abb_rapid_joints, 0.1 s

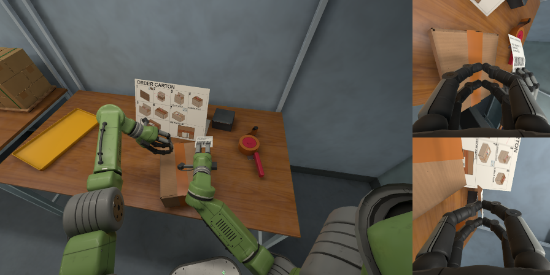R joints -35 -21 24 105 -34 -70 70, 547 -85 200, 92 -20 -33, 33 -2 94, 0, tips 18 -3 145, 18 6 146, -18 7 145, -18 -3 145. L joints 2 8 73 16 80 -121 134, 580 63 194, -1 -61 -79, -1 -79 61, 0, tips 18 8 146, 18 -5 146, -18 -5 146, -18 8 146. Torso joints 720. Base. Camera 108 -14 802, 63 -11 -77, -18 -98 0
T_ROB_R: MoveAbsJ [-34.9,-21.1,24.2,105.0,-34.2,-69.9,70.4], vmax, fine, tool0;
T_ROB_R: g_MoveTo 0.0;
T_ROB_R: Set_thumb [18.0,-3.4,145.4];
T_ROB_R: Set_index [18.4,6.3,145.6];
T_ROB_R: Set_middle [-18.4,6.5,145.4];
T_ROB_R: Set_ring [-18.4,-3.3,145.4];
T_ROB_L: MoveAbsJ [2.2,7.8,73.4,16.3,79.5,-120.9,133.6], vmax, fine, tool0;
T_ROB_L: g_MoveTo 0.0;
T_ROB_L: Set_thumb [18.3,7.8,146.0];
T_ROB_L: Set_index [18.4,-5.2,146.2];
T_ROB_L: Set_middle [-18.4,-5.0,145.8];
T_ROB_L: Set_ring [-18.4,8.1,146.0];
Set_torso [719.9];
Set_base [0.0,0.0,0.0];

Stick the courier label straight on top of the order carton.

T_ROB_R: MoveAbsJ [-43.6,-23.5,25.1,107.4,-33.3,-76.8,74.0], vmax, fine, tool0;
T_ROB_R: Set_thumb [18.0,21.6,129.3];
T_ROB_R: Set_index [18.4,-30.6,119.6];
T_ROB_R: Set_middle [-18.4,-29.6,119.2];
T_ROB_R: Set_ring [-18.4,32.0,118.9];
T_ROB_L: MoveAbsJ [2.3,8.1,73.1,16.2,79.7,-120.8,133.4], vmax, fine, tool0;
T_ROB_L: Set_thumb [18.3,5.3,145.2];
T_ROB_L: Set_index [18.4,-2.0,144.5];
T_ROB_L: Set_middle [-18.4,-1.7,144.2];
T_ROB_L: Set_ring [-18.4,5.0,144.2];
